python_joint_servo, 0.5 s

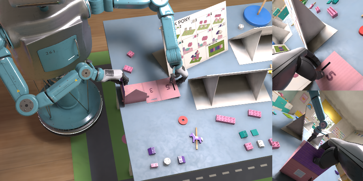R joints 68 5 -82 107 24 -54 42, 406 197 136, 17 34 -92, 43 82 38, 0, tips 16 43 122, 22 53 124, 5 56 124. L joints 103 68 -119 89 72 -64 97, 494 476 40, -13 -31 -94, -36 -87 33, 24, tips 15 -29 125, 21 -68 126, 4 -70 127. Torso joints 233. Base. Camera 1077 -208 1363, -42 31 -86, 54 84 4
right.servo_j([1.191, 0.086, -1.433, 1.861, 0.416, -0.937, 0.729])
right.gripper.move(0.000)
right.move_thumb(0.016, 0.043, 0.122)
right.move_index(0.022, 0.053, 0.124)
right.move_middle(0.005, 0.056, 0.124)
left.servo_j([1.803, 1.192, -2.070, 1.562, 1.249, -1.124, 1.696])
left.gripper.move(0.024)
left.move_thumb(0.015, -0.029, 0.125)
left.move_index(0.021, -0.068, 0.126)
left.move_middle(0.004, -0.070, 0.127)
torso.move(0.233)
base.move(0.000, 0.000, 0.000)

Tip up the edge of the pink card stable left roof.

right.servo_j([1.183, 0.089, -1.440, 1.848, 0.411, -0.924, 0.725])
right.move_thumb(0.021, 0.060, 0.115)
right.move_index(0.019, 0.037, 0.117)
right.move_middle(0.005, 0.048, 0.120)
left.servo_j([1.975, 1.252, -2.051, 1.815, 1.264, -1.345, 1.806])
left.gripper.move(0.017)
left.move_index(0.021, -0.063, 0.125)
left.move_middle(0.004, -0.060, 0.124)
